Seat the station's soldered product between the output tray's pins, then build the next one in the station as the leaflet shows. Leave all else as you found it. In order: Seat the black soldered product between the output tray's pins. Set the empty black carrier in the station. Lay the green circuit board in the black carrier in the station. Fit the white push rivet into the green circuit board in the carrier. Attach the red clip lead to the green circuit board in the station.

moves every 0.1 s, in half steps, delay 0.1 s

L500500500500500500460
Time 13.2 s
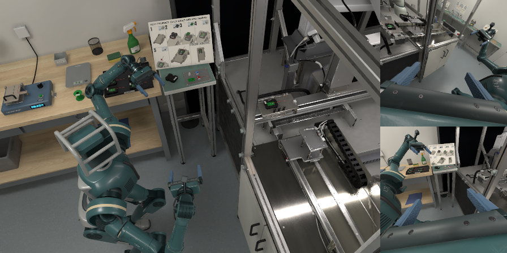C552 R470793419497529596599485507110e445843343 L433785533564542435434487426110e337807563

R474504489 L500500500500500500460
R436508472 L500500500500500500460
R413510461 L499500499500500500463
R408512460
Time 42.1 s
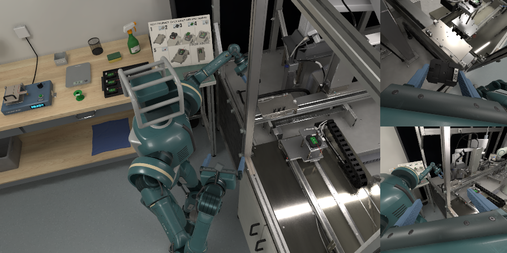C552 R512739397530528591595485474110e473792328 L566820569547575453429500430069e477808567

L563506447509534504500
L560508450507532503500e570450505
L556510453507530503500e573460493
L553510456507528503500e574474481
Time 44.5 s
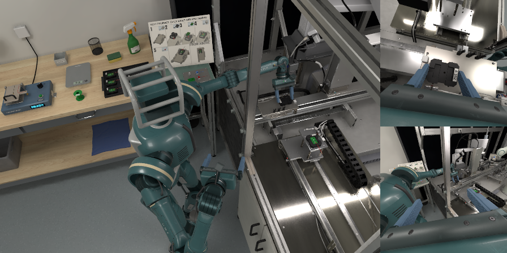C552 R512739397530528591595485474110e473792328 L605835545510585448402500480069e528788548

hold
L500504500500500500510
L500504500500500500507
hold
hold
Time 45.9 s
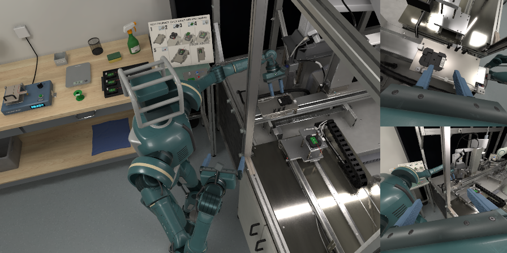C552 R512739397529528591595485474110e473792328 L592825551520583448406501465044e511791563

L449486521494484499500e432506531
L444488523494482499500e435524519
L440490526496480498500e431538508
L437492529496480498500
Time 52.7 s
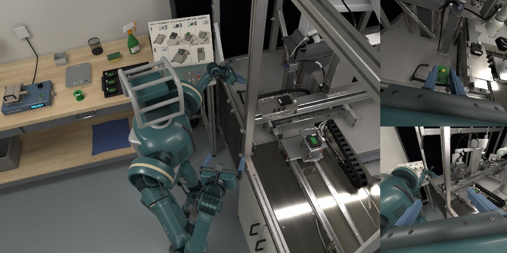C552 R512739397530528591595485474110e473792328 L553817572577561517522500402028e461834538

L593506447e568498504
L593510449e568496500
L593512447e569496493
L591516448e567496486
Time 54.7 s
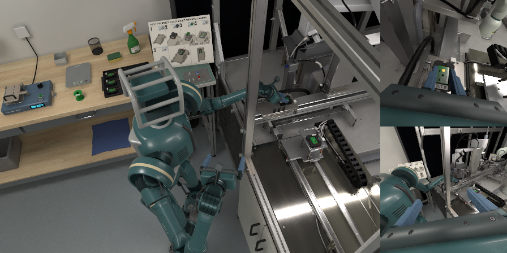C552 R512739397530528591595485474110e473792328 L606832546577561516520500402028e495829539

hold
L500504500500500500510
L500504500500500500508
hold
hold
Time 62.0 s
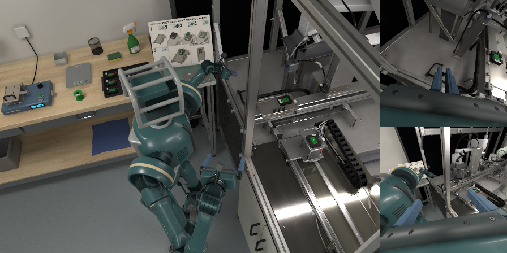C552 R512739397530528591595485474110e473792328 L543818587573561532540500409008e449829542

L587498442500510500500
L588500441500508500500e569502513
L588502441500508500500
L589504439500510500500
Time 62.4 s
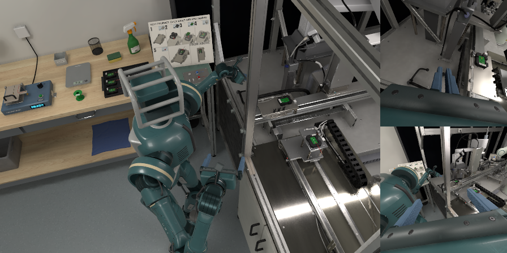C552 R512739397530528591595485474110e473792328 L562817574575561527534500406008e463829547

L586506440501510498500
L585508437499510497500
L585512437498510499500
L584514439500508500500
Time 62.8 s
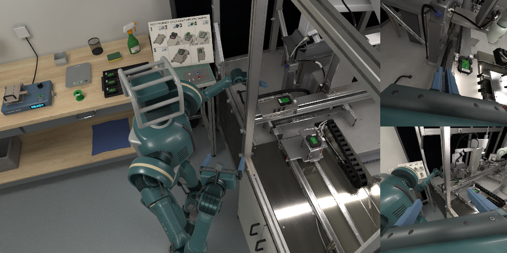C552 R512739397530529591595485474110e473792328 L582819560577560522527500404008e478828548

L581518440500508500500
L575524446498508499500e558500473
L560532468498506499500
L543538486
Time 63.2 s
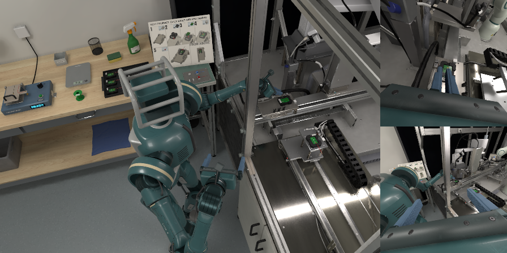C552 R512739397530529591595485474110e473792328 L600822547578561517522500402008e492826545

L521526496
L504510500
hold
hold
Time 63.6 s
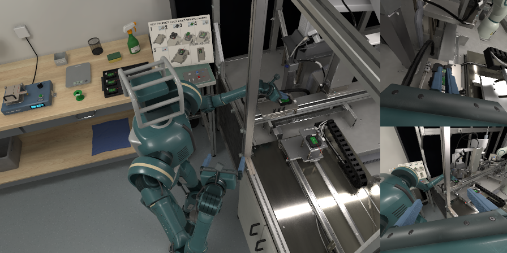C552 R512739397530528591595485474110e473792328 L606827545578560516520500402008e496827542

hold
hold
L500510500
L502520501
L501522503
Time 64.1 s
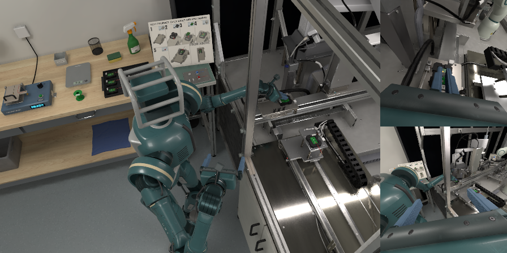C552 R512739397530528591595485474110e473792328 L606829545578561516520500402008e495827542

L499516502
L500508500
L500504500502500501500
hold
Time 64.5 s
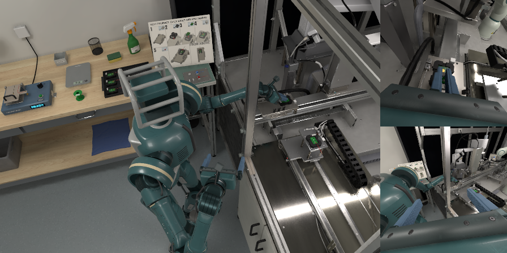C552 R512739397530528591595485474110e473792328 L606831546578560516520500402008e494828541

hold
L500510500
L500516500
L500522500
L500526500
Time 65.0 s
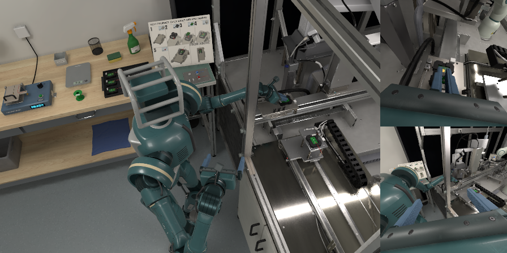C552 R512739397530528591595485474110e473792328 L606831546579559517520500402008e494828541

L500528500
L502524501
L502518501
L502510501
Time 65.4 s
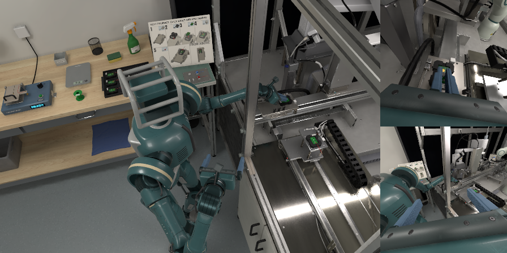C552 R511739397530528591595485474110e473792328 L606832546580558517520500402008e493828541

L500502500
L500496500
L500494500
hold
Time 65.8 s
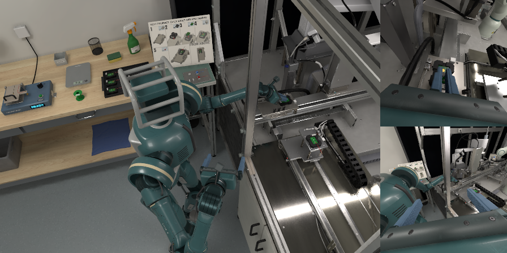C552 R512739397530528591595485474110e473792328 L606832546578561516520500402008e494828542

hold
hold
L502502501
L500506500500500500513
L500506500
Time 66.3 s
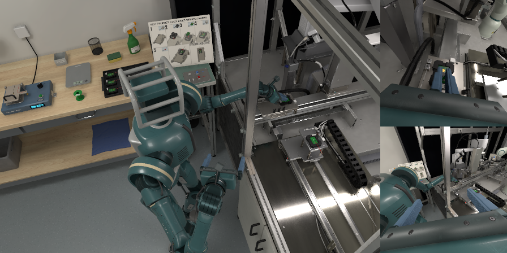C552 R512739397530528591595485474110e473792328 L606831546578561516520500402008e494828542

hold
hold
hold
hold
L495478502500500500511
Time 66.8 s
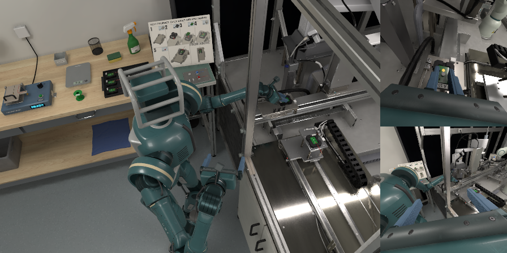C552 R512739397530528591595485474110e473792328 L606832546578561516520500402021e494828542

L483456508
L454454525
L424468543
L409476552e424504523
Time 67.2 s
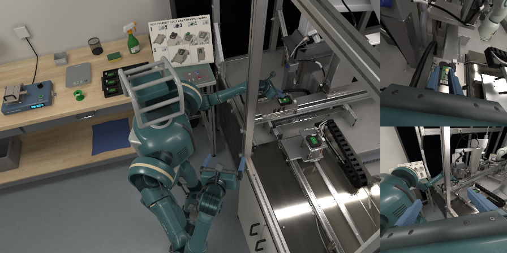C552 R512739397530528591595485474110e473792328 L599824550578561516520500402022e492826545

L406478554501500498500
L404482554
L406486554
L406490554
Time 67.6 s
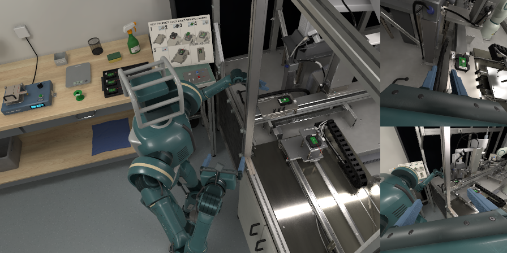C552 R512739397530528591595485474110e473792328 L578819561579560516520500402032e474827549

L403492555
L403496555
L404498554
L403502555
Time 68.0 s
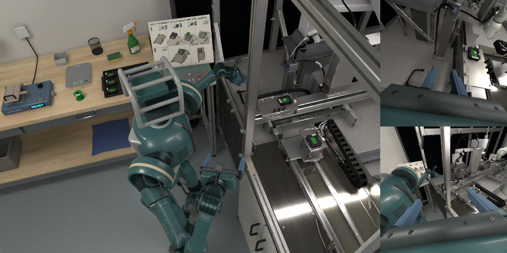C552 R512739397530528591595485474110e473792328 L557817573578560516520500402032e456827548

L403504555500500500500
L405508556
L406510554
L407512553
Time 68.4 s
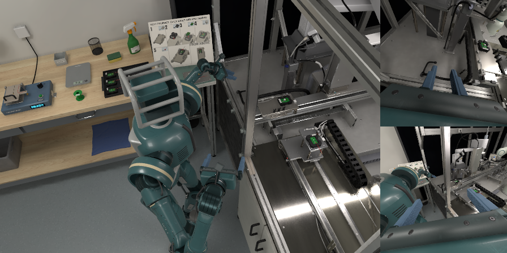C552 R512739397530528591595485474110e473792328 L536819586578560516520500402032e441825543

L406516554501498498500
L408520555e466494474
L408522555e471494481
L409524552e473490486
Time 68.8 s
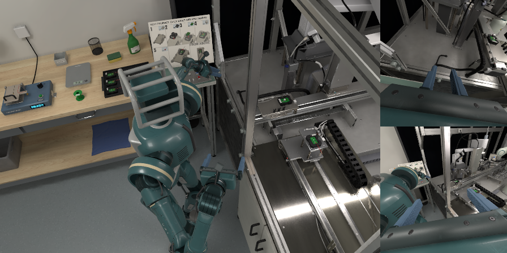C552 R512739397530528591595485474110e473792328 L515822598579559517521500402032e430823536

L409526552e478488490
L408530553
L412534551
L430540539
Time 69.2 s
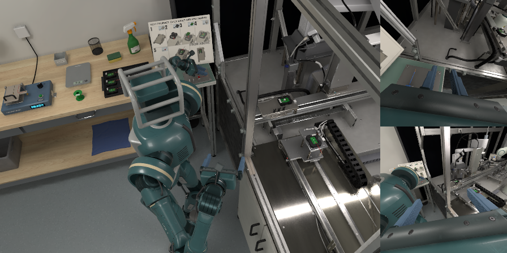C552 R512739397530528591595485474110e473792328 L494828610579559517521500402032e425820534

L456542526
L478528514
L494510504
hold
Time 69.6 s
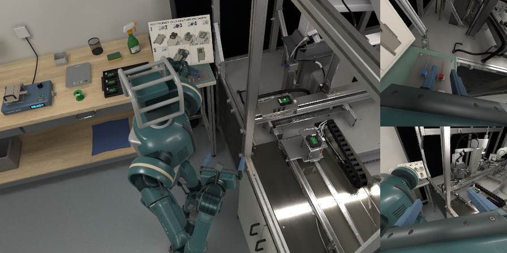C552 R512739397530528591595485474110e473792328 L486835615579559517521500402032e424819535

hold
L505520502501500498500
L507536503
L505530502500500500500
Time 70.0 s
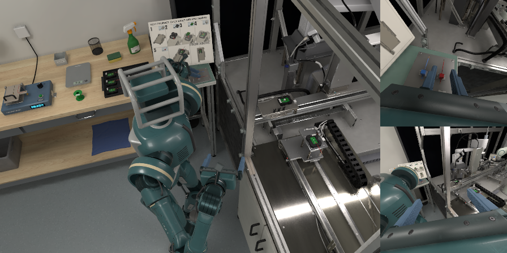C552 R512739397530528591595485474110e473792328 L486838615579559517521500402032e425820534

L502516501
hold
hold
L500500500500500500467
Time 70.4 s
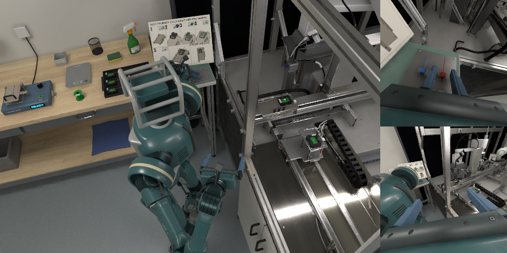C552 R512739397530528591595485474110e473792328 L487841615579559517521500402032e426821534

hold
hold
hold
hold
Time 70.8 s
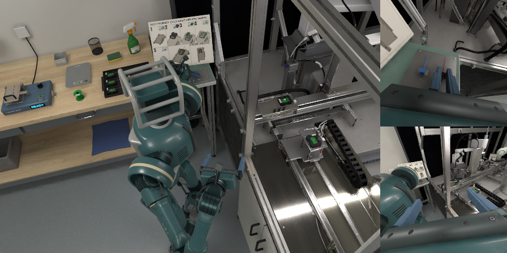C552 R512739397530528591595485474110e473792328 L487841615579559517521500402011e426821534

hold
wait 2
L503478497e499500502
L512456492e497496503
L542452475e500498500
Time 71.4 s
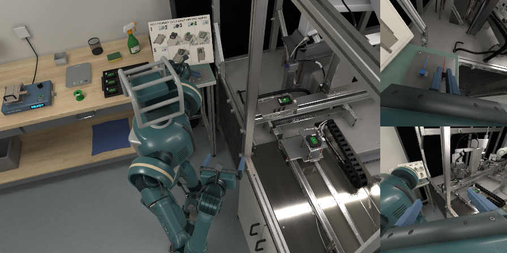C552 R512739397530528591595485474110e473792328 L487838614579559517521500402011e426821534

L569458458e506506496
L580464453e511512496
L583466452e514512502
L586468450e519510506
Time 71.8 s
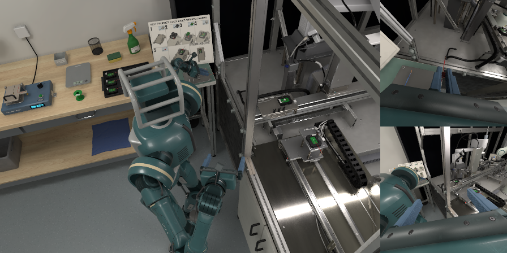C552 R512739397530528591595485474110e473792328 L502829606579559517521500402011e426822533

L585470448e524510511
L586472449e528510515
L586476449e532508521
L586478449e538508523
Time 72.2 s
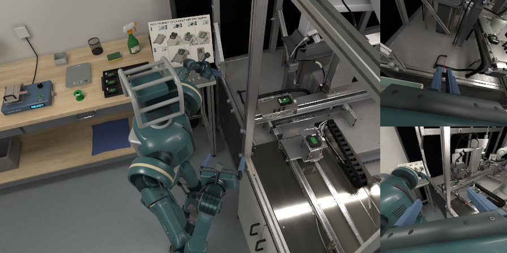C552 R512739397530528591595485474110e473792328 L521822594579559517521500402011e431824536

L586480449e543510526
L586484449e549508528
L587486447e554508526
L587488447e562506528
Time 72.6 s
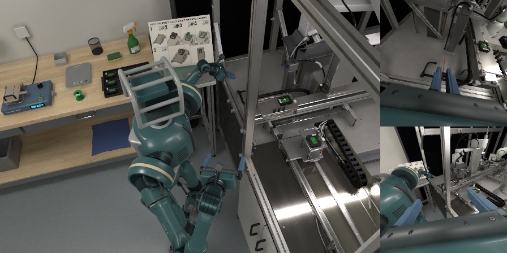C552 R512739397530528591595485474110e473792328 L541818583579559517521500402011e441826541

L589490448e567504527
L589492448e570502525
L589496448e573500522
L589500448e576500516
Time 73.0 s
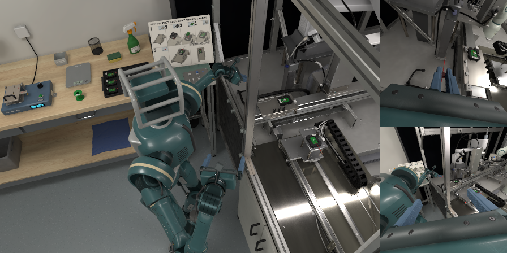C552 R512739397530528591595485474110e473792328 L561816571579558517521501402011e455827547

L586502449e578498513
L587502447e580496507
L586506449e578494502
L586510449e577494495
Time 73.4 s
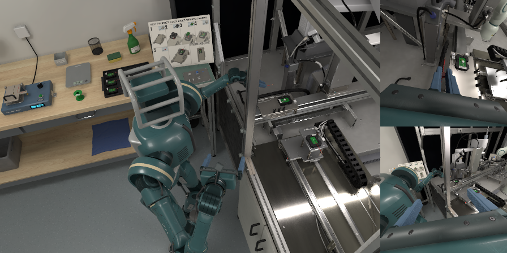C552 R512739397530529591595485474110e473792328 L580817559579558517521501402011e472827550

L588514449e578494487
L585518452497502501500e574494481
L578522458
L562532475
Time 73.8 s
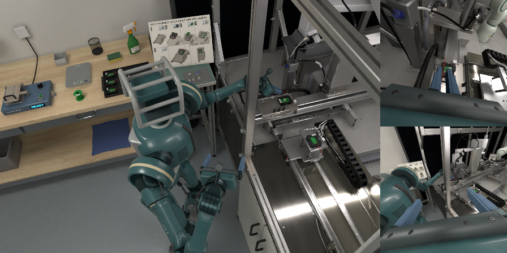C552 R512739397530528591595485474110e473792328 L599820548579559517520500402011e490826547

L542538490500500500500
L521526498
hold
L500502500
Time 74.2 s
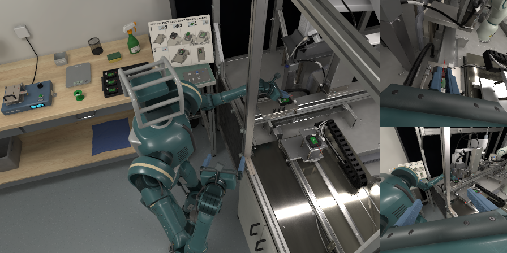C552 R512739397530529591595485474110e473792328 L607826546579559517520501402011e496826544

hold
L504502500
L522506505
L538512508
L534516507
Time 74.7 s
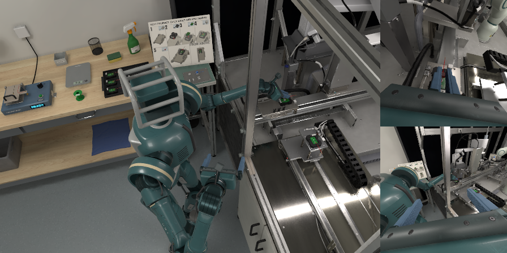C552 R512739397530528591595485474110e473792328 L609826546579559517520500402011e498825543

L518514504
L505514502
L502514501
L500510500
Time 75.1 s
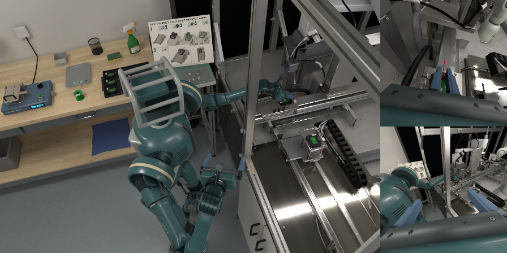C552 R512739397530528591595485474110e473792328 L614829547579559517520500402011e501824542

hold
hold
L500512500
L500518500
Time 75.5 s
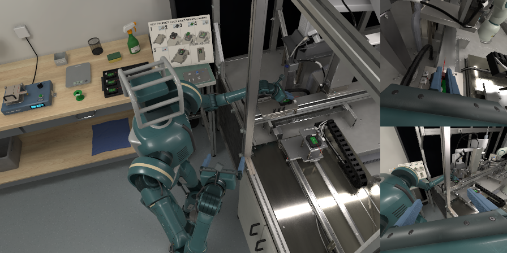C552 R512739397530528591595485474110e473792328 L614830547580558517520501402011e500825542

L500524500
L500530500
L500532500
L500528500
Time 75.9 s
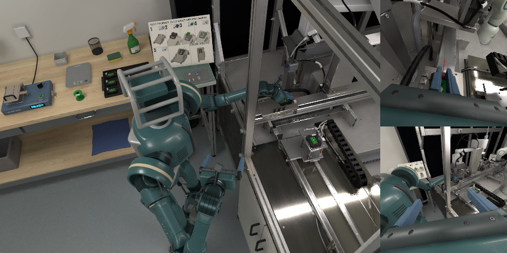C552 R511739397530528591595485474110e473792328 L614830547581556517520500402011e500825542

L500522500
L500512500
L500504500
L500496500
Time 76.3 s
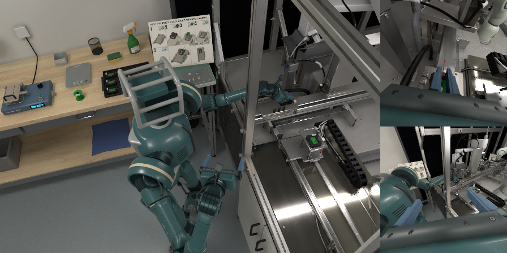C552 R512739397530528591595485474110e473792328 L614830547580558517520500402011e500825542

hold
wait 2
L500498500
hold
L500498500
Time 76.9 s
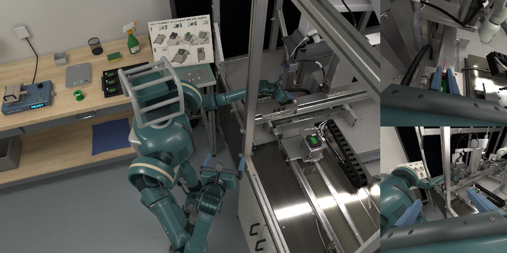C552 R512739397530528591595485474110e473792328 L614830547579559517520500402011e501824542

L500498500
L500498500
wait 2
L500504500
L500508500500500500514
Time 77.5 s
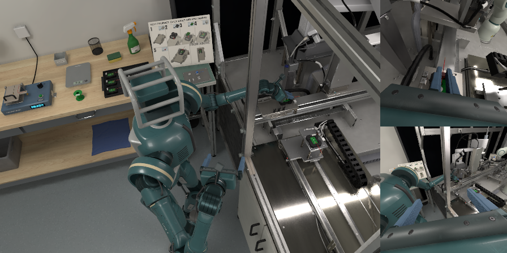C552 R512739397530528591595485474110e473792328 L614830547579559517520500402011e501824542

hold
hold
hold
hold
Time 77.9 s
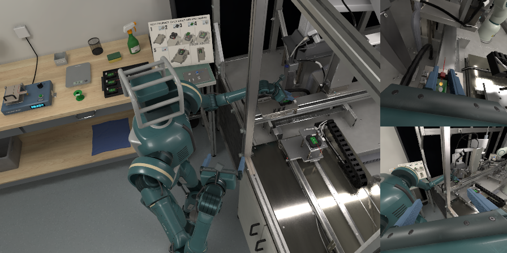C552 R512739397530528591595485474110e473792328 L614831547579559517520500402025e500825542

hold
hold
hold
L500502500
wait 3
L498478499
L492454499500500500540
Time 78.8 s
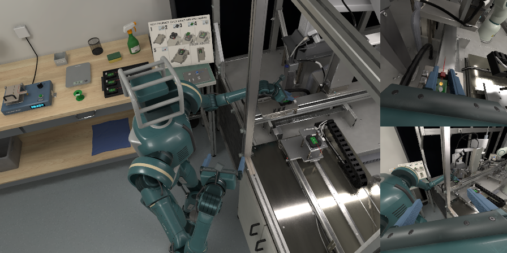C552 R512739397530528591595485474110e473792328 L614831547579559517520500402025e500825542

L466442493500500500540
L439444490500500500540
L427456492500500500540e459510513
L421468495500500500540
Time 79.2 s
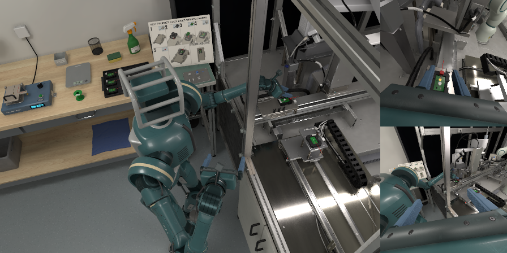C552 R512739397530528591595485474110e473792328 L607820546579559517520500402046e498823546

L419478499500500500540
L420482504499500502540
L420484504499500502537
L424486503
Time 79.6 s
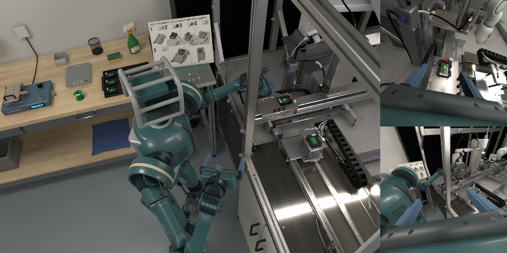C552 R512739397530528591595485474110e473792328 L589813546579559516520500402082e486826548

L453492503502500501500
hold
hold
hold
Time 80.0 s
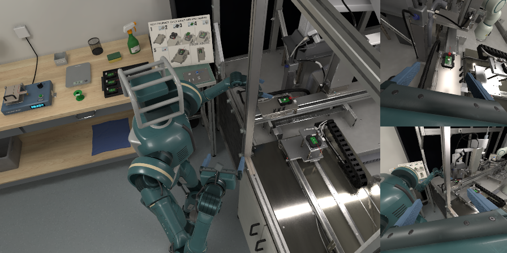C552 R512739397530528591595485474110e473792328 L579811547579559517520501402110e479827549

hold
hold
hold
hold
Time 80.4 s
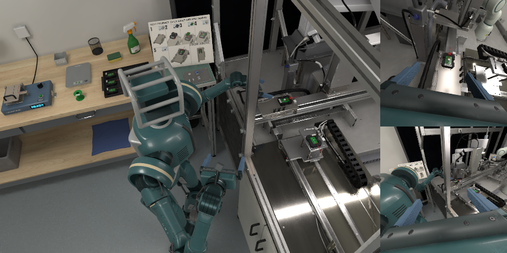C552 R512739397530528591595485474110e473792328 L579811547579559517520501402110e479827549

hold
hold
hold
hold
